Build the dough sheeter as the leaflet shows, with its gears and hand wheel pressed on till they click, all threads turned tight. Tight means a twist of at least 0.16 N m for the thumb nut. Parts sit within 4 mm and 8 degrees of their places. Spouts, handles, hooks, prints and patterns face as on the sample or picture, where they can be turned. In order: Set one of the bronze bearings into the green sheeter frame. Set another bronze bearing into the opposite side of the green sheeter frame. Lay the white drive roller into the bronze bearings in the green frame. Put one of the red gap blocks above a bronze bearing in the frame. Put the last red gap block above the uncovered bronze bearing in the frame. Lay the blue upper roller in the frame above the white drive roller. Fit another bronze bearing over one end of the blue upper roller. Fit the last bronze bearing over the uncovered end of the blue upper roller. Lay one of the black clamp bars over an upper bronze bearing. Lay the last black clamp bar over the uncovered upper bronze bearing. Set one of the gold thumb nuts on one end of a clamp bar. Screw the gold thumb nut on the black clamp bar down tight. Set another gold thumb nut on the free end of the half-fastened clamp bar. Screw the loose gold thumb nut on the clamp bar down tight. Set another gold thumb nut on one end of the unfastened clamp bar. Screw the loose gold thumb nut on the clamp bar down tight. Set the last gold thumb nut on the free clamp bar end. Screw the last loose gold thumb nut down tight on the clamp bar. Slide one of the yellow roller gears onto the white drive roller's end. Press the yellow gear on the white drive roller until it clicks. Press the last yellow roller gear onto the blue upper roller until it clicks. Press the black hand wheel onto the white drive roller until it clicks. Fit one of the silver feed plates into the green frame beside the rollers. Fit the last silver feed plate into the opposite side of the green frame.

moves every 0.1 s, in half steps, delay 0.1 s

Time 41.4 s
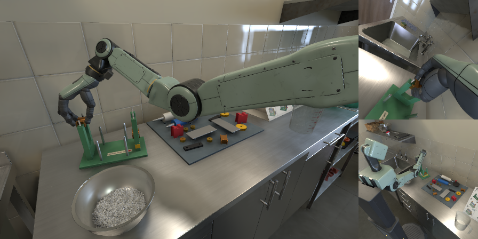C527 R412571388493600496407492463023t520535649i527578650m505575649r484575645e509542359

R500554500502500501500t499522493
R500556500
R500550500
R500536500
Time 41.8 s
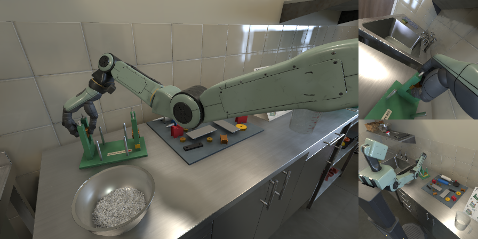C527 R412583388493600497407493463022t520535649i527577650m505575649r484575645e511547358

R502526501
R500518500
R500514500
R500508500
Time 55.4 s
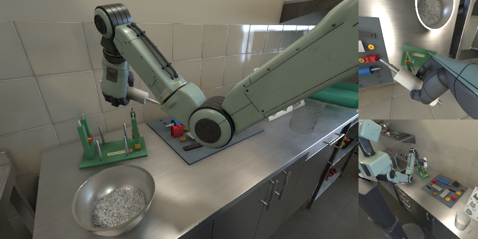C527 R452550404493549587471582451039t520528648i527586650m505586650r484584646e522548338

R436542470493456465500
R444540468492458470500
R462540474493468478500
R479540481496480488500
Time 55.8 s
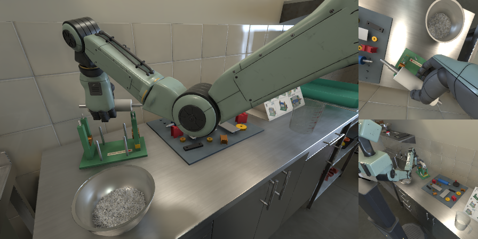C527 R438561398480557580510582444039t520528648i527586650m505586650r484584646e513539337

R492532490498490496500
R501522496
R501508498
R501500498500500500500
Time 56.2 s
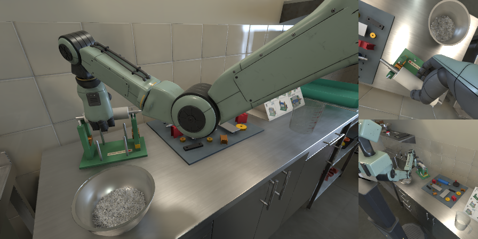C527 R436568396477559577517581443039t520528648i527586650m505586650r484584646e513539336

hold
hold
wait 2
R504494498
hold
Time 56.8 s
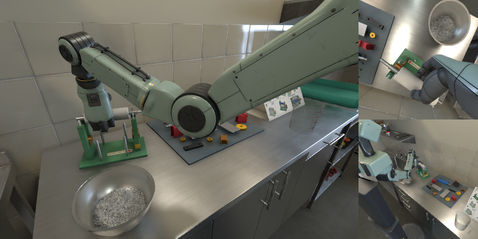C527 R435568396477559577517581443039t520528648i527586650m505586650r484584646e513539336

hold
hold
R502496497500496500500
R502498497500494500500
R504506498503496500500
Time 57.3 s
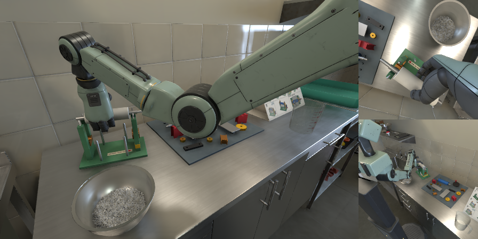C527 R436568396476559577518581443039t520528648i527586650m505586650r484584646e513540336

R503512500
R501518498500498500500
R501522498
R501536498
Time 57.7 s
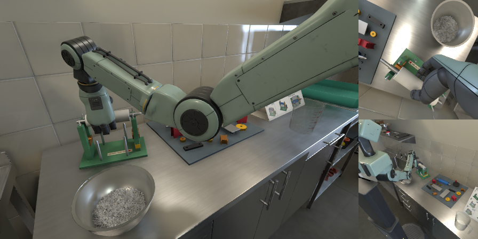C527 R436571396475559577519581444039t520528648i527586650m505586650r484584646e514541335

R502548497
R502550497
R501544498
R501532498
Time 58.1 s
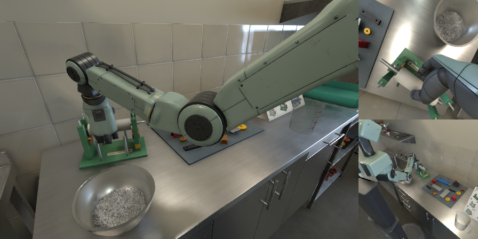C527 R436582396475559577520581444039t520528648i527586650m505586650r484584646e516544334

R502522497
R502514497t499530491
R501512498
R501506498
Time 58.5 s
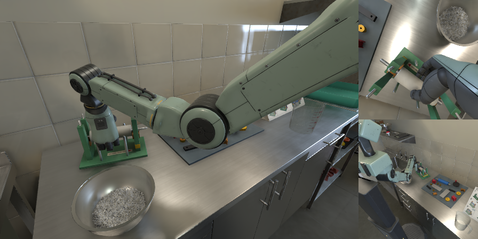C527 R436588396475559577520581444039t520528648i527586650m505586650r484584646e517545334

hold
hold
R501498498t499516496i500490498m500495498r500497499
Rt500501500i500500501m500499500r500499500
Rt500499500i500501500m500501500r500501500
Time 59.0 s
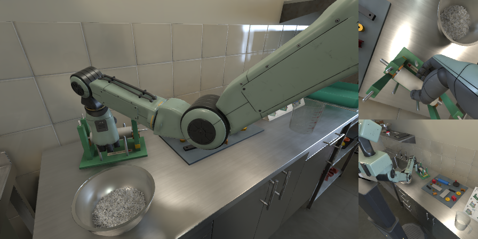C527 R436590396474559577519581444039t520528649i527586650m505586650r484584646e518545334

Rr500501500
Ri500500499m500501500r500501500
Rt500499500i500501500m500501500r500501500
Rt500495500i500505500m500505500r500505500
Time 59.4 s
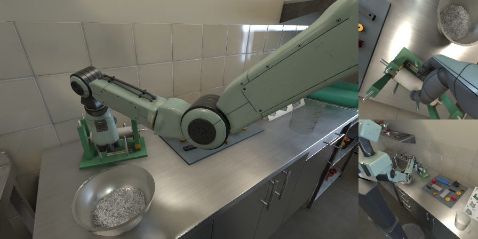C527 R436589395474559577519581445043t520526649i527588650m505588650r484586646e518545334

Rt500491500i500508500m500506500r500508500
Rt500493500i500506500
Rt500497500i500501500m500501500
Ri500498500
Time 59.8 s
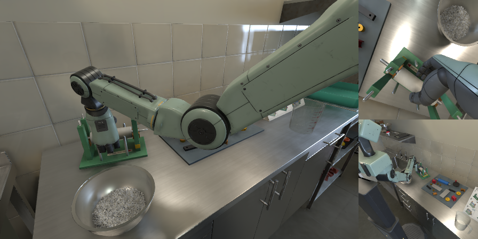C527 R436589395474559577519581445056t520519649i527595650m505594650r484593646e518545334

Ri500497500
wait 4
R499500502
hold
R500500500
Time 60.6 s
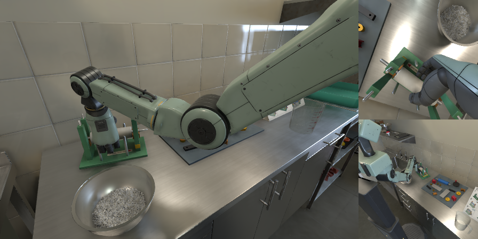C527 R436589396474559577519581444055t519519649i527593650m505594650r484594646e517545334

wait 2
R503494492
R507488483
R509478470
R517470458500502500500t500502500i500498500m500497499r500498500
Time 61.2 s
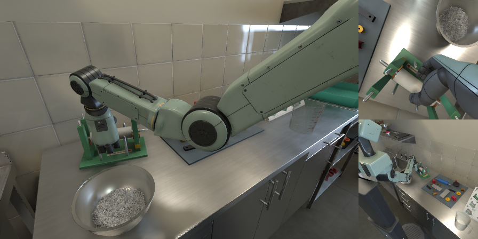C527 R436588394474559577520581444055t519519649i527593650m505594650r484594646e518546333

R543474452500506503500t500505500i500495500m500494499r500495500
R569486453501512506500r500495500
R592496462499522509500t500504500i500495500m500495500r500495500
R605500476498532513500t500499500i500499500m500501500
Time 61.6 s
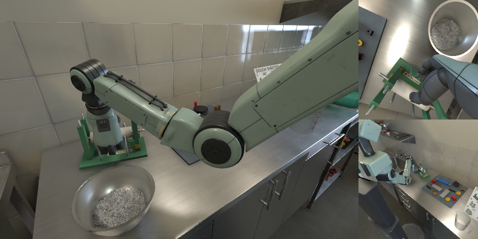C527 R445583384476558578515581444047t520523649i527589650m505589649r484590646e525554327

R597502495497542518500t500508499i500495499m500498500
R582502511496550519500t500501500i500499500m500499500
R565500522495554521500t500502500i500499500m500499500
R555502526494554523500t501509498i500495499m500497499
